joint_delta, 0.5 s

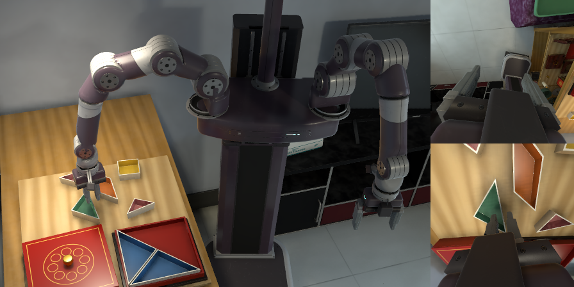R joints 77 56 34 78 2 12 77, 148 -561 76, 1 0 -100, -41 91 0, 22. L joints 14 28 23 103 0 25 -14, 418 275 261, 0 0 -100, 0 -100 0, 94. Torso joints 879. Base. Camera 1481 -241 1485, -75 4 -66, 2 100 4

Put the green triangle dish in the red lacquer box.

R506508498492492499506500 L500500500500499500501500
